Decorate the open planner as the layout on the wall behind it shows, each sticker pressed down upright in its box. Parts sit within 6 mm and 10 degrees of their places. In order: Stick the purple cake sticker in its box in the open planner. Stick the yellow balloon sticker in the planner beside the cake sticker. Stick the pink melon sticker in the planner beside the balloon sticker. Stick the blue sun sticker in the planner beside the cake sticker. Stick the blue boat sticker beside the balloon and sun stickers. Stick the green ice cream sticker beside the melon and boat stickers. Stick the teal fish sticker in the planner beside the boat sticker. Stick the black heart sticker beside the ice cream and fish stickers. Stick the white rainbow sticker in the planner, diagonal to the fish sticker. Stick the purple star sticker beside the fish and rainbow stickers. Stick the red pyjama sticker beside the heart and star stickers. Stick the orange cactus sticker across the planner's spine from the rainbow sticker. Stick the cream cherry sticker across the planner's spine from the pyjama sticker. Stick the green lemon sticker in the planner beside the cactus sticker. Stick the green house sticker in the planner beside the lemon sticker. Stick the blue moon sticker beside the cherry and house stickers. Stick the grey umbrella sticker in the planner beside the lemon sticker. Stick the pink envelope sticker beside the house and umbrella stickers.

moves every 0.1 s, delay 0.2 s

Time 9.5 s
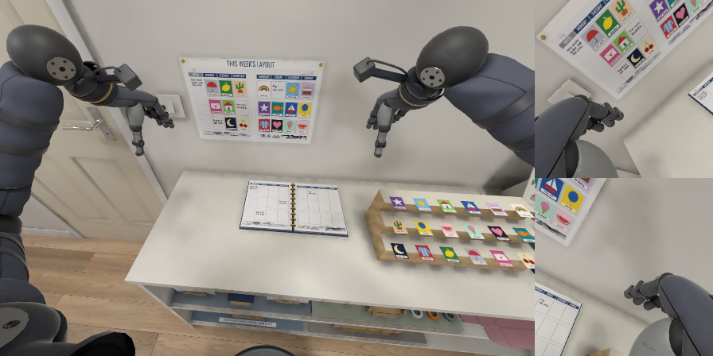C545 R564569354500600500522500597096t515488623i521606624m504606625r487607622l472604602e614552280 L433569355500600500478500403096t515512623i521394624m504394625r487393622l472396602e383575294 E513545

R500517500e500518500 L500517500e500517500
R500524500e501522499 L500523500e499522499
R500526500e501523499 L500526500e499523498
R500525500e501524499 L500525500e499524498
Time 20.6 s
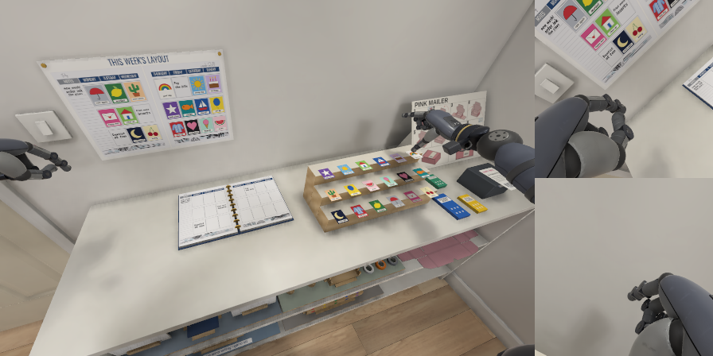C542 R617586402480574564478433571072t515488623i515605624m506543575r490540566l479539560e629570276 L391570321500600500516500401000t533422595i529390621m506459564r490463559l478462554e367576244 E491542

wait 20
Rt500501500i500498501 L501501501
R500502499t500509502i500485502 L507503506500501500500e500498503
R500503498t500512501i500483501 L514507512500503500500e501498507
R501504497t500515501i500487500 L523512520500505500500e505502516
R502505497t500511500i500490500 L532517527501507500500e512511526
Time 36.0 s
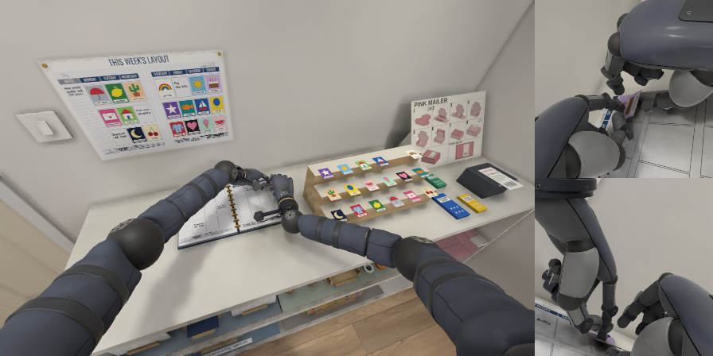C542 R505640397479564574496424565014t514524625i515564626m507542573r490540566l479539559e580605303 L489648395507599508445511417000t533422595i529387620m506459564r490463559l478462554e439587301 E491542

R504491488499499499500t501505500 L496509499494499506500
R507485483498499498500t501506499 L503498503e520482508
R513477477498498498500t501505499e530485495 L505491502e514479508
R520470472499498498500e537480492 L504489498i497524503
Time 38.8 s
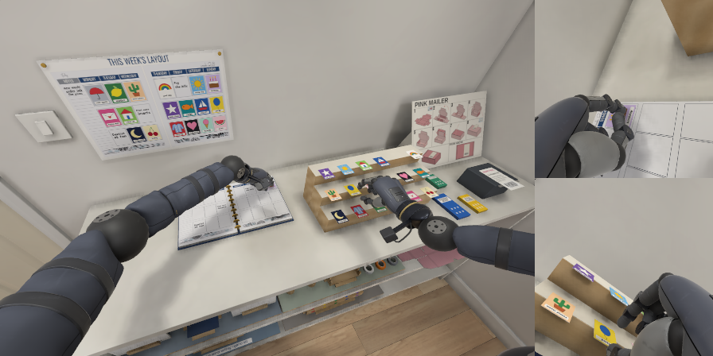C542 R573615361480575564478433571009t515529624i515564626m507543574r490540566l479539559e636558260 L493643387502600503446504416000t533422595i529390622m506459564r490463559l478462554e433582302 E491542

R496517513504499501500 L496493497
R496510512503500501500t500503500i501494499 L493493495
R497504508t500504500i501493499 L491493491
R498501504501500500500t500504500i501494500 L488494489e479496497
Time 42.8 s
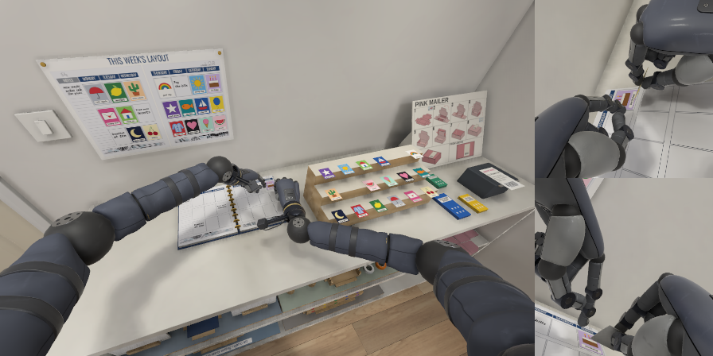C542 R508635386480564574496424565000t515543624i516553625m507545563r490543556l478542551e590603299 L486638380502600503446504416000t533422595i529390622m506459564r490463559l478462554e419580299 E491542

R501511497
R501509496
R501507497
hold
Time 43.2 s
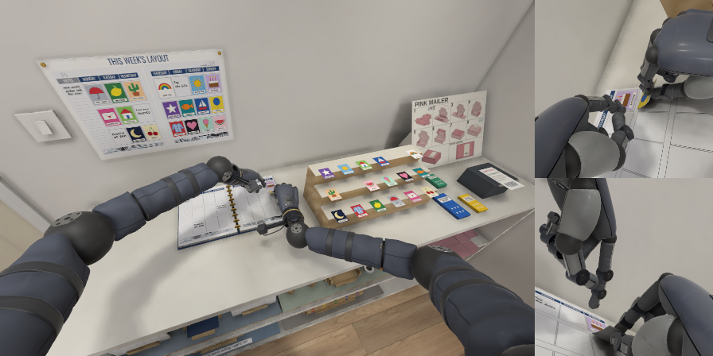C542 R508641385480564574496424565000t515543624i516553625m507545563r490543556l478542551e588606298 L486638380502600503446504416000t533422595i529390622m506459564r490463559l478462554e419580299 E491542

hold
hold
R501500500500499500500 L506502500
R502500499500497500500 L513504500
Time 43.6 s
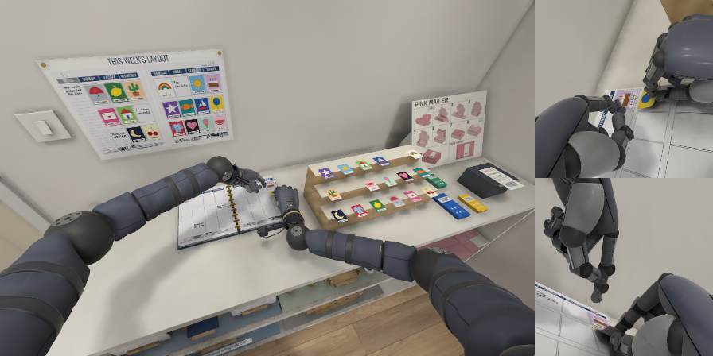C542 R508642384480564574496424565000t515543624i516553625m507545563r490543556l478542551e588607297 L486638380502600503446504416000t533422595i529390622m506459564r490463559l478462554e419580299 E491542

R502500499500497500500 L518508500
R502499499500498500500 L519510500
L516512500
L510512500
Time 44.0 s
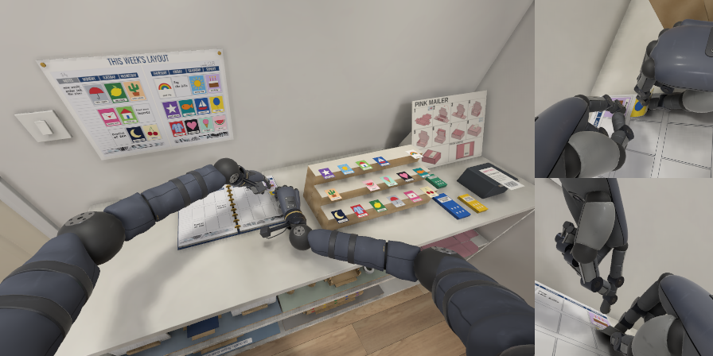C542 R509642384477564573494424565000t515543624i516553625m507545563r490543556l478542551e589606297 L492641381502600503445504416000t533422595i529390622m506459564r490463559l478462554e423581300 E491542

R499500500 L504513498
L498515496
L492516495
L489518494i500501500e493505496
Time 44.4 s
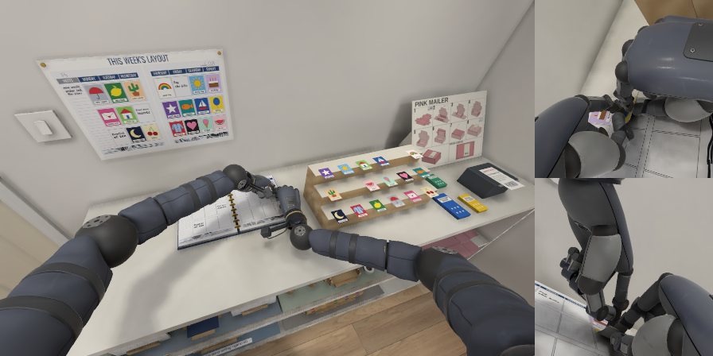C542 R509642384477564573494424565000t515543624i516553625m507545563r490543556l478542551e590606297 L495646380502600503445504416000t533422595i529390621m506459564r490463559l478462554e428584300 E491542

L491517496
L494514498497499503500i498505502
Rt502510496 Li496511505
Li495513506
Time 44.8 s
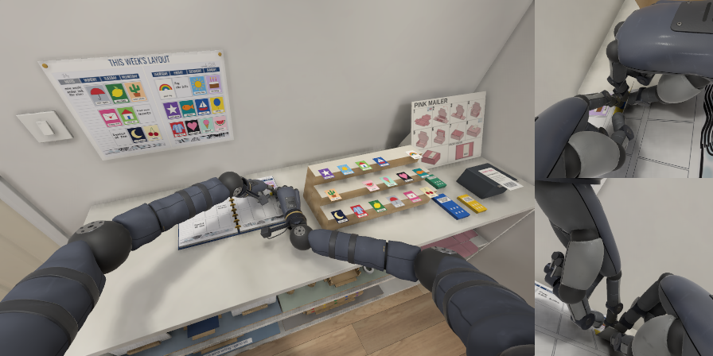C542 R509643385477564573494424565000t515542624i516553625m507545563r490543556l478542551e589606297 L494649379505600506445508417000t533422595i532381617m506459564r490463559l478462554e425586299 E491542

Rt501508497i501492497 Li495515507
Rt500503499i500497499 Li495516507
Rt500499500i500501500 Li494517507
Rt500498500i500502500 Li494517507
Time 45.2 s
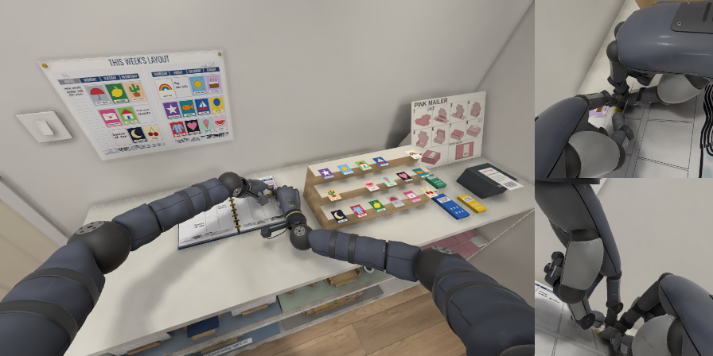C542 R509643385477564573494424565000t515542624i516553625m507545563r490543556l478542551e589606297 L494649379505600506445508417000t533422595i532381617m506459564r490463559l478462554e425586299 E491542

Rt500497500i499504500 L495512498i494518507
Rt500496500i499505500 Li494519507
Rt500490500i499509500m500499505r500500503l501498502 Li495520507
R500501501t500489500m500499504r500499504l501497503 Li495521507
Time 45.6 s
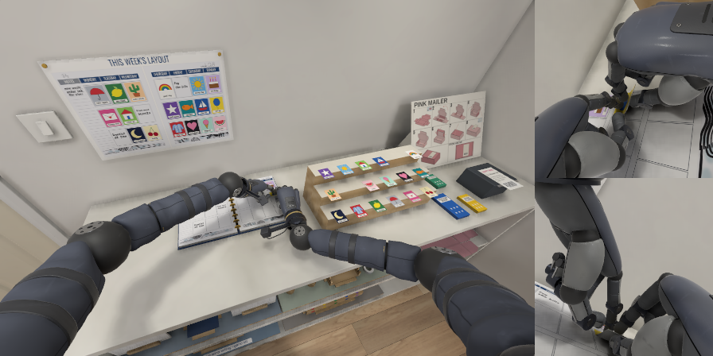C542 R509642384477564573494424565000t515538624i516556625m507545563r490543556l478542551e589606297 L494648379505600506445508417000t533422595i530383618m506459564r490463559l478462554e425586299 E491542

Rt501490499m500499507r500498507l500499504 Li495522507
Rt500491500m499501504l500499503 Li495523508
Rm499501504r500500503 Li495524508
R500501498t500492501m500500502r500500502l500500502 Li495525508
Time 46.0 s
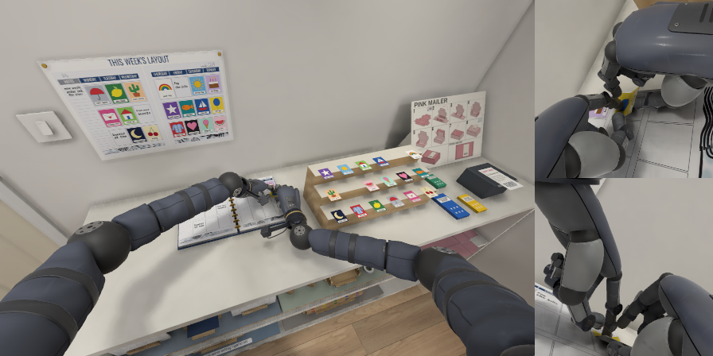C542 R509642385477564573494424564007t515532623i515564625m507544569r490541562l479540555e589606297 L494648379506600507445509417000t533422595i530384618m506459564r490463559l478462554e425586299 E491542

R500500498m500500502r500500502l500500502
R500499497t500492501m500500502 Li494526507
R501498494t500493502l501500502 Li494527507
R502498491t499494502r500499501
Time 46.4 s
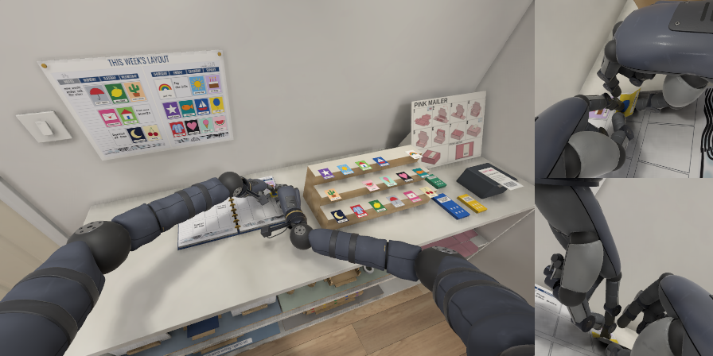C542 R509641385477564573494424564010t516529623i515564625m506544572r490541565l478539557e589606297 L494648379506600507445509417000t533422595i530385619m506459564r490463559l478462554e425586299 E491542

R502498487t499496501m500499501l500500502 Li494527506
R504497489t499498501l500500501
R504494490t499500500m500499501 L494513499i495529506
R507487488t500504499m500500501e516490498 L498506501i496529506
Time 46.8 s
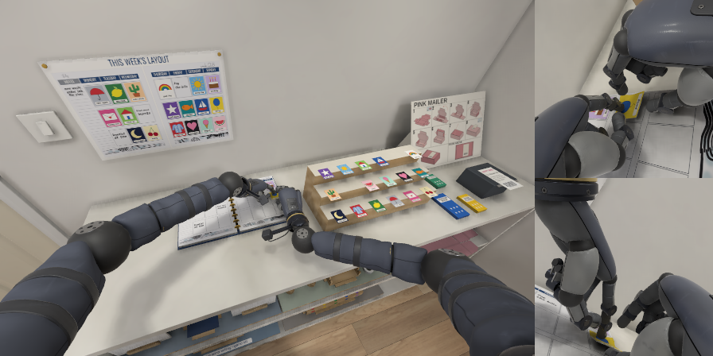C542 R510640381477564573494424565015t515524625i515564625m506544573r490540566l479539559e592606296 L494648380506600507445509417000t533422595i528386620m506459564r490463559l478462554e424586299 E491542

R513479485499499499500t500506499 L503497503
R523470483498498498500 L504491502i496526505
R531464482498498497500 L503489498i498519503
R537463483499498497500 L503494492i500506501
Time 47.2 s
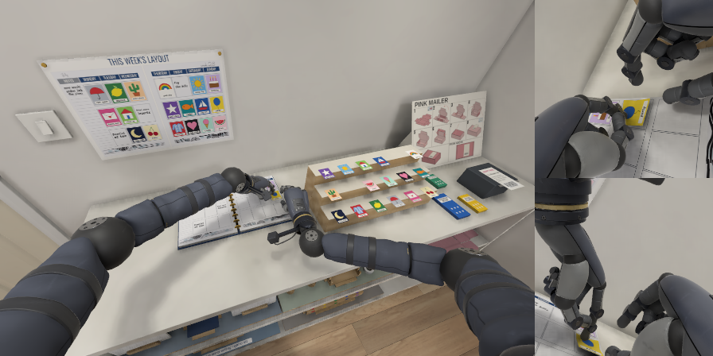C542 R515633374477565572493425565011t515527624i515564625m506544574r490540566l479539559e599602294 L496645380504600505446507416000t533422595i525403625m506459564r490463559l478462554e427584300 E491542

R541466484499499498500 L503501489i503485498
R546470487498499498500e540459475 L500511490i504479496
R549474489498499498500e537457471 L496516494i503482496
R551479492498498498500e533456467 L494514497i502490497
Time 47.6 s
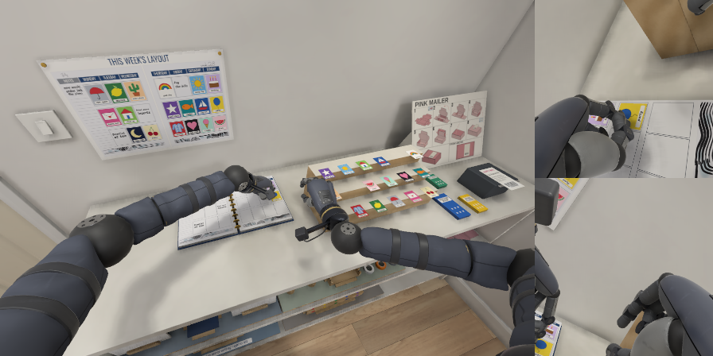C542 R532618366478568570488427567010t515529624i515564625m506544574r490540566l479539559e616589286 L497644377502600503446503416000t533423595i526406626m506459564r490463559l478462554e426583300 E491542

R552485495498498498500 Li501494498
R554490498498498498500 L502501501i501496499
R556495500498499498500 L507493501i500497499
R557500502499499498500 L508492496i500498499
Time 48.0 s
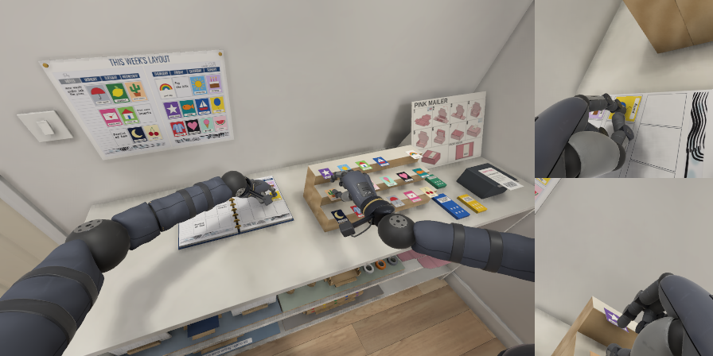C542 R554609363478570568484429568010t515529624i515564625m506544574r490540566l479539559e631570273 L496646377503600504446505416000t533423595i529391621m506459564r490463559l478462554e425585299 E491542

R555504503499498498500 L505496490
R552508504498498498500 L498506489i500501501
R546512507498499498500 L495514493e495504497
R532514509498499498500 L496512497500500500500
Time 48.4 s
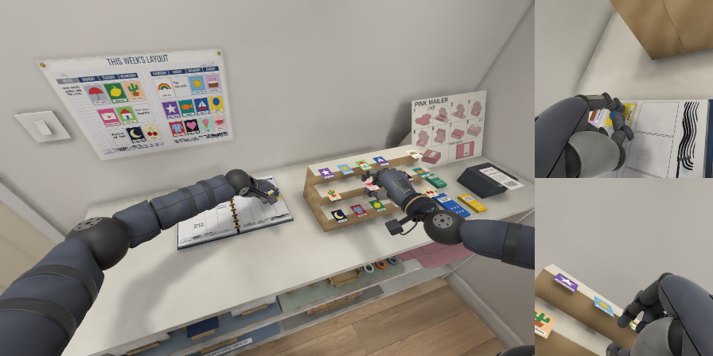C542 R578609364479572566480431569010t515529624i515564625m506544574r490540566l479539559e636556260 L498644373502600503446503416000t533422595i529388620m506459564r490463559l478462554e425584299 E491542

R517513508 L498507499
R506508505 L502500501i499505502
R501503503 L504492503
R500500501500500499500 L503488502i500505502
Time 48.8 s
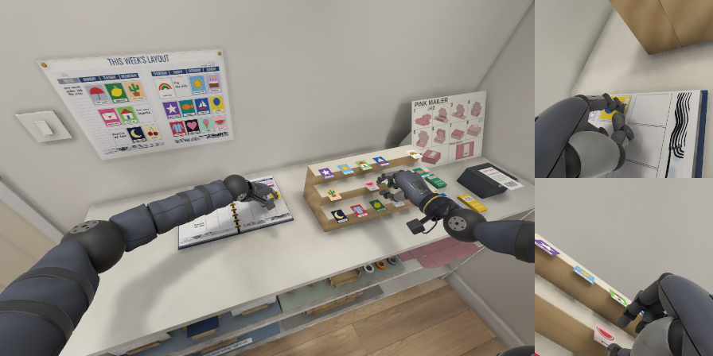C542 R590614366480574564478433571010t515529624i515564625m506544574r490540566l479539559e636555258 L497647373503600504446505416000t533422595i529386620m506459564r490463559l478462554e423585298 E491542

L501488500i500502500
L499493499i500500499
Li500498499
hold
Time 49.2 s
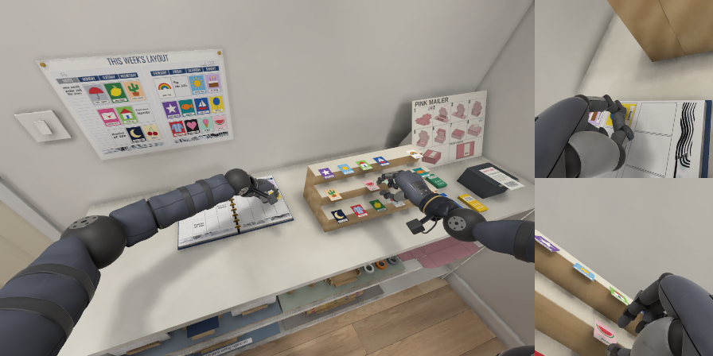C542 R590615367480574564477433571010t515529624i515564625m506544574r490540566l479539559e636555258 L498642373502600503446504416000t533422595i529392622m506459564r490463559l478462554e423583299 E491542

hold
R498509505501500501500 L500497500
R496517511503501502500 L499495498
R495516514503501502500 L496493497
